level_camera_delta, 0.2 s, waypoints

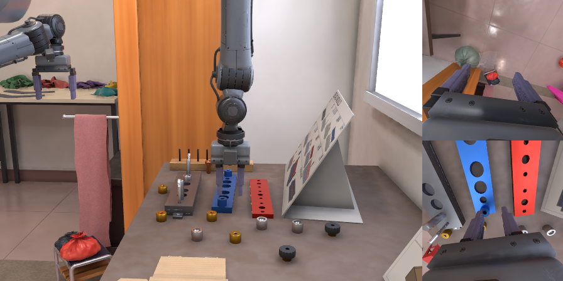R 48 407 1083, 0 100 0, 100 0 -6, 40. L -481 217 1406, 0 100 0, -100 0 -5, 94. Base. Camera 466, 0 25 97, 100 0 0

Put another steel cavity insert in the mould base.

R530501458500500500500 L500500500 B500500500
